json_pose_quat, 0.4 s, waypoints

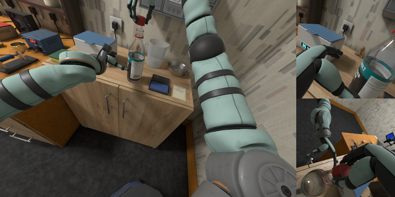R 639 -283 274, 0 1 -100, 26 97 1, 28, tips 13 18 105, 20 58 106, 5 59 105. L 638 -211 119, 5 -91 -41, -100 -5 0, 81, tips 13 21 98, 18 -99 99, 3 -100 100. Camera 261 -52 362, 46 -48 -74, -52 -82 21
{"right": {"position": [0.639, -0.283, 0.274], "rotation": [0.001, -0.129, -0.992, -0.004], "gripper": 0.028, "thumb": [0.013, 0.018, 0.105], "index": [0.020, 0.058, 0.106], "middle": [0.005, 0.059, 0.105]}, "left": {"position": [0.638, -0.211, 0.119], "rotation": [0.372, 0.611, -0.578, 0.393], "gripper": 0.081, "thumb": [0.013, 0.021, 0.098], "index": [0.018, -0.099, 0.099], "middle": [0.003, -0.100, 0.100]}}

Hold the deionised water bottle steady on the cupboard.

{"right": {"position": [0.638, -0.283, 0.274], "gripper": 0.013, "thumb": [0.013, 0.026, 0.103], "index": [0.020, 0.054, 0.104], "middle": [0.005, 0.054, 0.103]}, "left": {"position": [0.638, -0.223, 0.115], "thumb": [0.013, 0.021, 0.097], "index": [0.018, -0.100, 0.098]}}
